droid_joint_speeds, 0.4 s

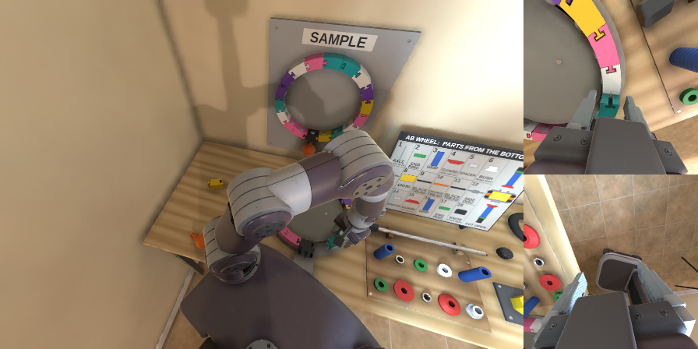R joints 55 12 22 135 1 11 8, 198 -384 835, 0 0 -100, -90 -43 0, 94. L joints -33 25 38 93 1 24 14, 367 -13 781, -1 0 -100, -30 -95 1, 51. Torso joints 629. Base. Head 40 54. Camera -3 45 1495, 45 38 -81, 64 -77 0

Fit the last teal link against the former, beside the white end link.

[0.00, 0.00, 0.00, 0.00, 0.00, 0.00, 0.01, 0.00, 0.16, -0.17, 0.00, 0.14, -0.03, 0.01, -0.13, 0.45, 0.000, 0.000, 0.000, 0.000, 0.00, 0.00]
